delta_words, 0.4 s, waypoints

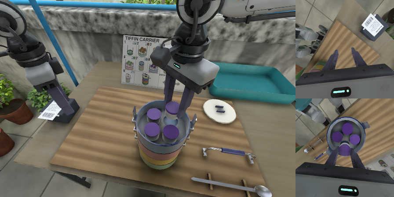R 80 291 242, 0 100 0, -59 0 81, 46. L -279 324 281, 0 100 0, -59 0 81, 55. Base. Camera 548, 0 72 69, 100 0 0

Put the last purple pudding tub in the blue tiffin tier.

R down 42 near 1 close 4 L right 0 B500500500
